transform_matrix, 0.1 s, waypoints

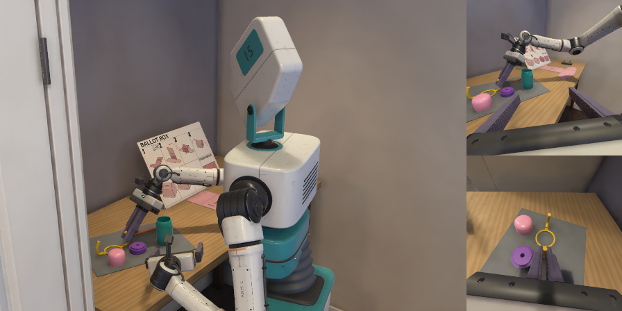R 591 -66 42, 27 56 -78, 90 -43 0, 9. L 329 30 103, 31 -92 -25, -92 -36 17, 128. Base. Camera -332 1264 913, 34 -88 -33, -93 -37 2
right matrix: 0.338 0.902 0.268 0.591 0.706 -0.431 0.562 -0.066 0.623 0.000 -0.783 0.042; gripper: 0.009
left matrix: 0.241 -0.918 0.315 0.329 -0.173 -0.360 -0.917 0.030 0.955 0.167 -0.245 0.103; gripper: 0.128
base: 0.000 0.000 0.000

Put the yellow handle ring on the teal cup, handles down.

right matrix: 0.334 0.902 0.272 0.591 0.702 -0.431 0.566 -0.066 0.628 0.002 -0.778 0.057; gripper: 0.000
left matrix: 0.324 -0.896 0.302 0.340 -0.130 -0.359 -0.924 0.029 0.937 0.261 -0.232 0.113
